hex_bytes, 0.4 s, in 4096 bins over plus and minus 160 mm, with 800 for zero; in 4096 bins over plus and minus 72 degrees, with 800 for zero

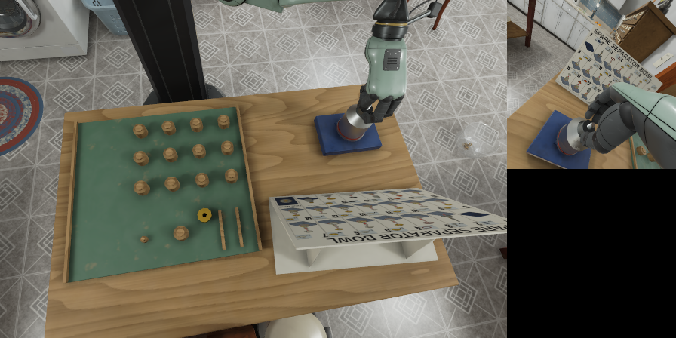R 317 552 377, 0 100 0, 6 0 -100, 28, tips 20 32 149, 31 78 149, 9 80 150, -14 52 68. Base. Camera 707, 6 94 35, 100 -6 0

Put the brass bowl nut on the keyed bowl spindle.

76F84E6678008008009827FF7BE7FE8008588008008458058017DD874800800800
